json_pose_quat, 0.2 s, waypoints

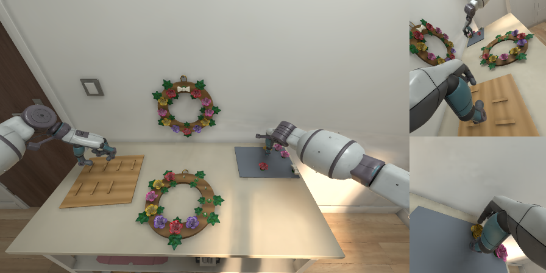R 899 -347 39, 13 -4 -99, 95 -27 13, 35, tips 21 20 154, 21 96 155, 9 55 93. L 694 439 143, 0 0 -100, -35 94 0, 31, tips 24 -23 135, 24 -93 136, 8 -55 93. Base. Head 0 38. Camera 195 0 670, 79 0 -62, 0 -100 0
{"right": {"position": [0.899, -0.347, 0.039], "rotation": [0.053, 0.796, 0.601, 0.041], "gripper": 0.035, "thumb": [0.021, 0.020, 0.154], "index": [0.021, 0.096, 0.155], "middle": [0.009, 0.055, 0.093]}, "left": {"position": [0.694, 0.439, 0.143], "rotation": [0.000, 0.176, -0.984, -0.001], "gripper": 0.031, "thumb": [0.024, -0.023, 0.135], "index": [0.024, -0.093, 0.136], "middle": [0.008, -0.055, 0.093]}, "base": [0.000, 0.000, 0.000], "head": [0.000, 0.665]}

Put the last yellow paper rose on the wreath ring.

{"right": {"gripper": 0.028, "thumb": [0.021, 0.026, 0.154], "index": [0.022, 0.090, 0.155]}, "left": {"position": [0.694, 0.439, 0.142], "gripper": 0.030}}
